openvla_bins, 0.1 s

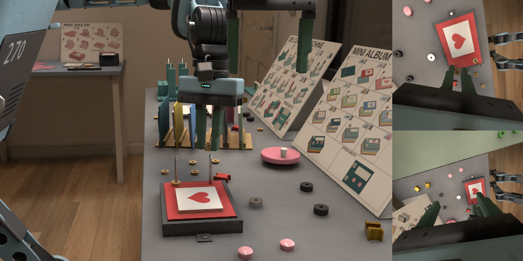R 100 -93 590, 0 96 27, -100 2 -8, 87. L 22 23 774, -4 99 16, -92 -10 38, 17. Base. Camera 348, 0 -96 -27

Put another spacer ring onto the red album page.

128 128 128 128 128 128 201 129 129 130 128 128 128 0 128 128 128
